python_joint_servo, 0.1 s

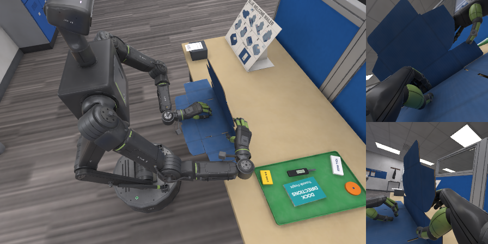R joints 34 18 0 54 102 -86 -62, 538 -158 877, -9 81 -57, 52 53 67, 61, tips 15 9 125, 21 85 125, 4 85 125, -12 85 122, -27 83 111. L joints 42 14 -102 93 -46 -94 107, 471 -3 801, 77 4 -63, -63 -4 -78, 7, tips 16 -38 124, 21 -61 126, 4 -60 125, -12 -61 122, -28 -63 109. Torso joints 414. Base. Camera 271 -638 1664, 5 58 -81, 98 -19 -7
right.servo_j([0.595, 0.316, -0.004, 0.949, 1.778, -1.505, -1.086])
right.gripper.move(0.061)
right.move_thumb(0.015, 0.009, 0.125)
right.move_index(0.021, 0.085, 0.125)
right.move_middle(0.004, 0.085, 0.125)
right.move_ring(-0.012, 0.085, 0.122)
right.move_little(-0.027, 0.083, 0.111)
left.servo_j([0.739, 0.249, -1.775, 1.630, -0.809, -1.644, 1.859])
left.gripper.move(0.007)
left.move_thumb(0.016, -0.038, 0.124)
left.move_index(0.021, -0.061, 0.126)
left.move_middle(0.004, -0.060, 0.125)
left.move_ring(-0.012, -0.061, 0.122)
left.move_little(-0.028, -0.063, 0.109)
torso.move(0.414)
base.move(0.000, 0.000, 0.000)

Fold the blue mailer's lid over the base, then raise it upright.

right.servo_j([0.613, 0.308, -0.002, 0.905, 1.788, -1.497, -0.953])
right.move_thumb(0.015, 0.010, 0.125)
right.move_index(0.021, 0.084, 0.125)
right.move_little(-0.028, 0.087, 0.110)
left.servo_j([0.732, 0.250, -1.782, 1.616, -0.804, -1.638, 1.864])
left.gripper.move(0.036)
left.move_thumb(0.010, -0.008, 0.126)
left.move_middle(0.004, -0.059, 0.125)
